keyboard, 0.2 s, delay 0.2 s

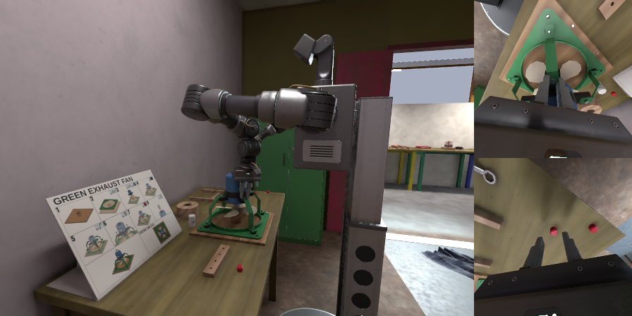R 116 398 1488, 11 98 -19, 87 0 50, 36. L 34 296 943, -7 99 14, -98 -5 -19, 15. Base. Camera 459, 0 14 99, 100 0 0

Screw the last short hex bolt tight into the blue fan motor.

L> w1 x7
